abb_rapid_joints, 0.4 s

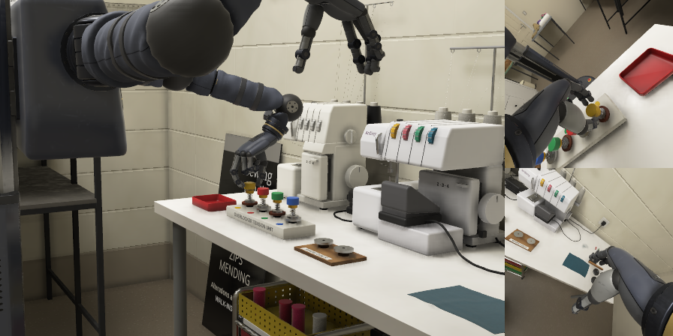R joints 93 91 -53 129 92 -92 39, 380 -363 1138, 0 0 -100, 100 0 0, 96, tips 15 -12 123, 21 106 124, 4 106 125, -13 107 122, -28 104 102. L joints 84 28 -108 46 109 -108 -168, 554 318 836, 0 -1 -100, 100 -8 0, 33, tips 15 -23 124, 24 -71 125, 6 -71 125, -10 -40 66, -21 -39 60. Torso joints 658. Base. Camera -169 -1252 1134, 42 90 -15, 91 -42 1
T_ROB_R: MoveAbsJ [92.9,91.0,-52.9,129.5,92.3,-92.0,38.7], vmax, fine, tool0;
T_ROB_R: g_MoveTo 96.0;
T_ROB_R: Set_thumb [14.9,-12.0,123.1];
T_ROB_R: Set_index [21.1,105.7,124.2];
T_ROB_R: Set_middle [3.9,106.3,125.3];
T_ROB_R: Set_ring [-12.5,106.7,121.6];
T_ROB_R: Set_little [-28.2,104.4,102.2];
T_ROB_L: MoveAbsJ [84.5,28.1,-107.8,46.0,109.1,-108.1,-167.6], vmax, fine, tool0;
T_ROB_L: g_MoveTo 33.1;
T_ROB_L: Set_thumb [14.7,-22.6,124.3];
T_ROB_L: Set_index [23.7,-71.0,125.1];
T_ROB_L: Set_middle [6.0,-70.6,125.2];
T_ROB_L: Set_ring [-9.8,-39.8,66.2];
T_ROB_L: Set_little [-21.0,-38.7,59.8];
Set_torso [658.4];
Set_base [0.0,0.0,0.0];

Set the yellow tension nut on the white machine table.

T_ROB_L: MoveAbsJ [84.5,28.2,-107.8,46.1,109.1,-108.1,-167.4], vmax, fine, tool0;
T_ROB_L: g_MoveTo 22.2;
T_ROB_L: Set_thumb [14.7,-27.6,124.3];
T_ROB_L: Set_index [23.7,-67.0,125.1];
T_ROB_L: Set_middle [6.0,-65.5,125.2];
T_ROB_L: Set_ring [-9.9,-40.3,65.9];
T_ROB_L: Set_little [-20.7,-38.6,59.9];
